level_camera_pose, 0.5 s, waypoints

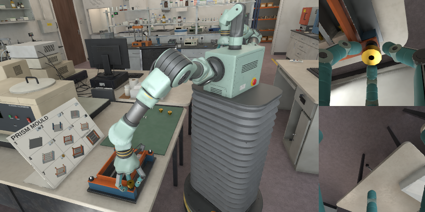R 441 319 1379, 0 100 0, -99 0 12, 142, tips 0 -82 147, 71 41 147, -71 41 147. L -150 598 534, 0 100 0, 99 0 -12, 36, tips 0 26 147, 23 -13 146, -23 -13 147. Base. Camera 692, -3 44 90, 100 6 0
R610580595500600500401500512142t500500500i500500500m500500500 L462649383500600500599500488036t500500500i500500500m500500500 B500500500

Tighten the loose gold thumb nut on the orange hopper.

L463650384500600500599500490032t500496500i497501501m504502500
